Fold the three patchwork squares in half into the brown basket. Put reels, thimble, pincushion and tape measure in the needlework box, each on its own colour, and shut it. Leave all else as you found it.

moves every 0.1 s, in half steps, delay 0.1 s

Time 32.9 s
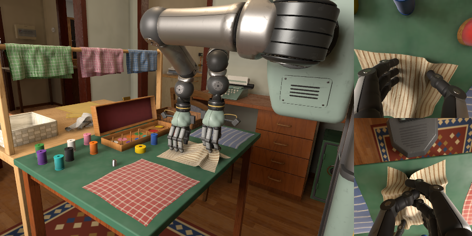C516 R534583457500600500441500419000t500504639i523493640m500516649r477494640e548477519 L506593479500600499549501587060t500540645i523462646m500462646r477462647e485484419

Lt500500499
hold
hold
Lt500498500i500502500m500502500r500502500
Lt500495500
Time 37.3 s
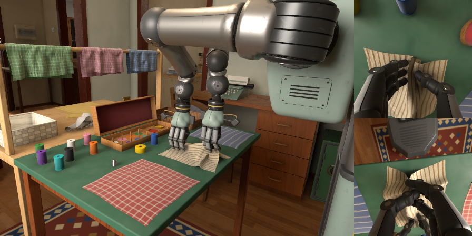C516 R534583457500600500441500419000t500504639i523493640m500516649r477493640e548478519 L505593479499600498549502587014t500512641i523481645m500480645r477482645e486484420

Lt500504502m500502501r500500501
Lt500505503i500500501m500501501r500499501
Lt500504502
hold
Lt500503502i500499501m500499501r500499501
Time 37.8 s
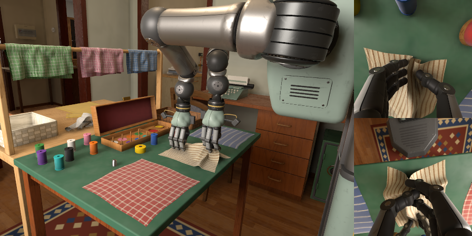C516 R534583457500600500441500419000t500504639i523493640m500516649r477493640e548477519 L506593479499600498549502587018t500515644i523481646m500480646r477482646e486484420

Lt500502502i500502501m500503501r500502501
Lt500500501i500501500m500501500r500501500
Lt500494498i500504499m500505499r500504499
Lt500488496i500507498m500508498r500507498
Lt500487495i500508498m500509498r500507498
Lm500509498r500506498
Lt500494498i500505499m500510498r500505499
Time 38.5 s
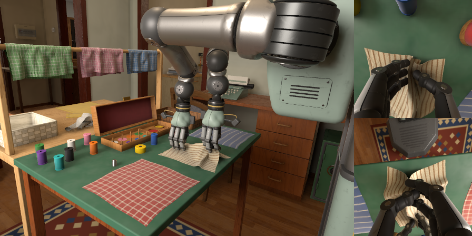C516 R534583457500600500441500419000t500504639i523493640m500516649r477493640e548478519 L505593479499600498549503587008t500507641i523486645m500482646r477487645e486484420

hold
Lt500496499i500503499m500509498r500503499
Li500503500r500504500
Lm500510497r500503499
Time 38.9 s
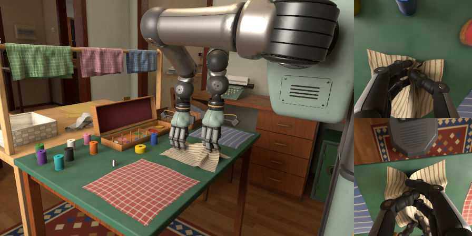C516 R534583457500600500441500419000t500504639i523493640m500516649r477493640e548478519 L505593479499600498549503587001t500503640i523490644m500483646r477491645e486484420

Lt500496498r500503499
Li500503499r500503499
Lr500503499
hold
L503504501
L503500501
L503494501502502499500t500495498
L500486500
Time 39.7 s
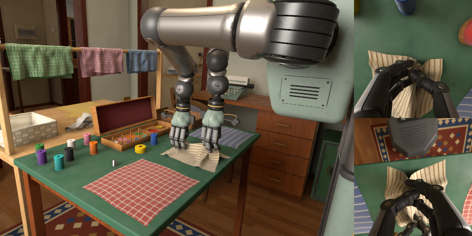C516 R534583457500600500441500419000t500504639i523493640m500516649r477493640e548478519 L506592479499600498549502587000t500503640i523492644m500485646r477493644e486484420

L499482498502502499500m500509498
L501482497i500502499
L502482499500504500500r500501500
L502482499500504500500i500503499m500509497r500502500
